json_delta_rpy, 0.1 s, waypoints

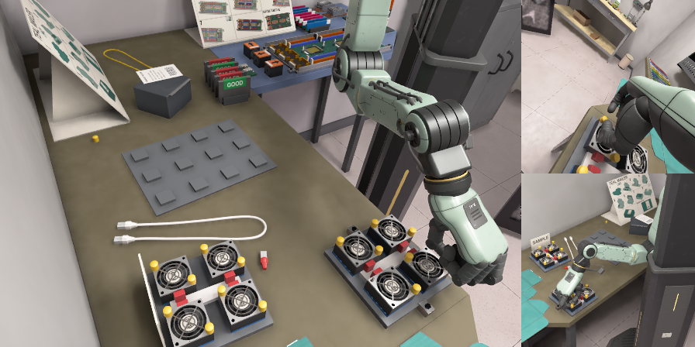R -131 464 60, -1 0 -100, -68 73 0, 8, tips 22 37 128, 23 76 131, 8 52 88, -13 48 79. Base. Camera 166 867 594, 9 -72 -69, -98 -18 5

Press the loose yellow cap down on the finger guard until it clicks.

{"arm": {"position": {"x": -7.4, "y": 5.3, "z": 4.6}, "rotation": {"roll": -0.9, "pitch": 0.1, "yaw": 0.0}, "grip": 0.08, "thumb": {"thumb_x": -0.1, "thumb_y": 0.1, "thumb_z": 0.0}, "index": {"index_x": 0.9, "index_y": -0.4, "index_z": -0.1}, "middle": {"middle_x": 0.0, "middle_y": -0.1, "middle_z": 1.0}, "ring": {"ring_x": 0.0, "ring_y": 0.6, "ring_z": -0.5}}, "base": {"forward": 0.3, "left": 0.0, "turn_left": 0.0}}
